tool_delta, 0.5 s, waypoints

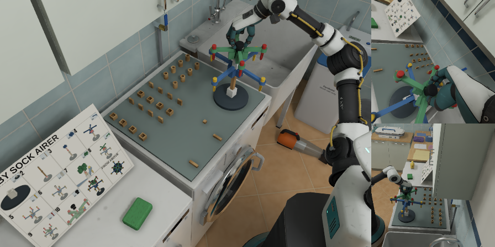R 205 740 963, 0 100 0, -100 0 6, 26, tips 12 26 124, 24 66 126, 6 68 125, -10 40 61, -21 40 55. Base. Camera 1901, 0 79 62, 100 0 0

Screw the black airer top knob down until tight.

R499501500500499522485t505515496i498488497m500491497r500501496l500502496 B500500500
